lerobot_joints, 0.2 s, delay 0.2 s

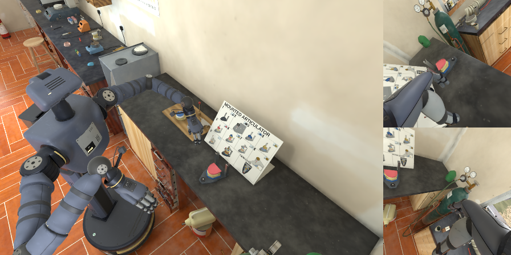R joints 92 54 -66 126 -109 98 -113, 473 -189 1169, 0 0 -100, 100 0 0, 96, tips 15 -12 123, 21 106 124, 4 106 125, -13 107 122, -28 104 102. L joints 46 71 -50 101 91 -55 -24, 522 336 963, 1 0 -100, -71 70 -1, 75, tips 15 -1 125, 24 -91 126, 6 -92 126, -10 -40 66, -21 -39 59. Torso joints 737. Base. Camera 780 -496 1973, -21 65 -73, 95 30 -1
{"right_j1.pos": 92.0, "right_j2.pos": 53.7, "right_j3.pos": -65.6, "right_j4.pos": 126.4, "right_j5.pos": -108.9, "right_j6.pos": 97.8, "right_j7.pos": -112.9, "right_grip.pos": 100, "right_thumb_x.pos": 14.9, "right_thumb_y.pos": -12.1, "right_thumb_z.pos": 123.1, "right_index_x.pos": 21.1, "right_index_y.pos": 105.7, "right_index_z.pos": 124.2, "right_middle_x.pos": 3.9, "right_middle_y.pos": 106.3, "right_middle_z.pos": 125.3, "right_ring_x.pos": -12.5, "right_ring_y.pos": 106.7, "right_ring_z.pos": 121.6, "right_little_x.pos": -28.1, "right_little_y.pos": 104.4, "right_little_z.pos": 102.2, "left_j1.pos": 46.2, "left_j2.pos": 71.1, "left_j3.pos": -50.4, "left_j4.pos": 100.7, "left_j5.pos": 90.7, "left_j6.pos": -54.9, "left_j7.pos": -24.4, "left_grip.pos": 79, "left_thumb_x.pos": 15.2, "left_thumb_y.pos": -1.3, "left_thumb_z.pos": 124.6, "left_index_x.pos": 23.8, "left_index_y.pos": -91.4, "left_index_z.pos": 125.8, "left_middle_x.pos": 6.2, "left_middle_y.pos": -92.2, "left_middle_z.pos": 125.6, "left_ring_x.pos": -9.7, "left_ring_y.pos": -40.2, "left_ring_z.pos": 65.7, "left_little_x.pos": -21.3, "left_little_y.pos": -39.2, "left_little_z.pos": 59.3, "t1.pos": 737.2, "forward.pos": 0.0, "left.pos": 0.0, "turn_left.pos": 0.0}

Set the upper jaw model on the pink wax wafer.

{"right_j1.pos": 92.0, "right_j2.pos": 53.7, "right_j3.pos": -65.6, "right_j4.pos": 126.4, "right_j5.pos": -109.0, "right_j6.pos": 97.8, "right_j7.pos": -112.9, "right_grip.pos": 100, "right_thumb_x.pos": 14.9, "right_thumb_y.pos": -12.0, "right_thumb_z.pos": 123.1, "right_index_x.pos": 21.1, "right_index_y.pos": 105.6, "right_index_z.pos": 124.3, "right_middle_x.pos": 3.9, "right_middle_y.pos": 106.3, "right_middle_z.pos": 125.3, "right_ring_x.pos": -12.6, "right_ring_y.pos": 106.7, "right_ring_z.pos": 121.6, "right_little_x.pos": -28.2, "right_little_y.pos": 104.3, "right_little_z.pos": 102.2, "left_j1.pos": 36.1, "left_j2.pos": 88.2, "left_j3.pos": -48.5, "left_j4.pos": 102.4, "left_j5.pos": 111.5, "left_j6.pos": -48.9, "left_j7.pos": -44.8, "left_grip.pos": 79, "left_thumb_x.pos": 15.3, "left_thumb_y.pos": -1.3, "left_thumb_z.pos": 124.6, "left_index_x.pos": 23.8, "left_index_y.pos": -91.2, "left_index_z.pos": 125.7, "left_middle_x.pos": 6.2, "left_middle_y.pos": -92.4, "left_middle_z.pos": 125.6, "left_ring_x.pos": -9.8, "left_ring_y.pos": -40.4, "left_ring_z.pos": 65.0, "left_little_x.pos": -21.0, "left_little_y.pos": -39.2, "left_little_z.pos": 59.3, "t1.pos": 737.2, "forward.pos": 0.0, "left.pos": 0.0, "turn_left.pos": 0.0}
